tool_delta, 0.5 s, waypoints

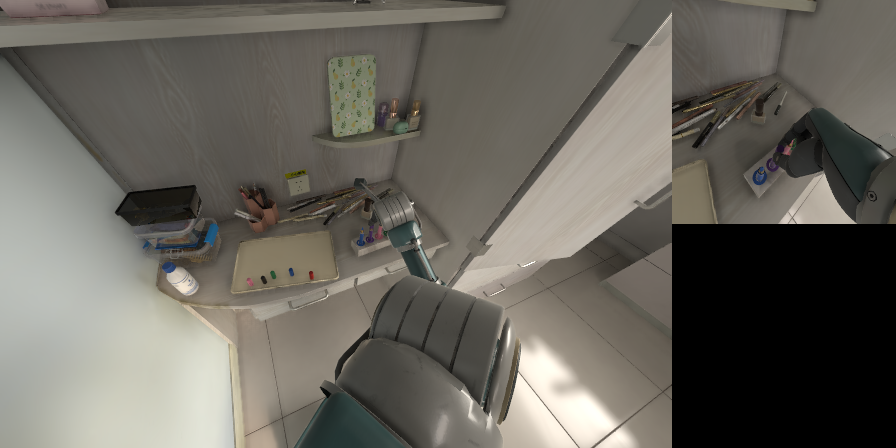R 120 521 491, -31 92 23, 63 2 78, 0, tips 17 36 124, 16 57 126, 7 45 63, -10 43 56, -22 42 51. Base. Head -53 47. Camera 657, 0 74 68, 100 0 0

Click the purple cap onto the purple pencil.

R495500510500501500500t503528487i506472486m500500500r500500500l501499500 B500500500
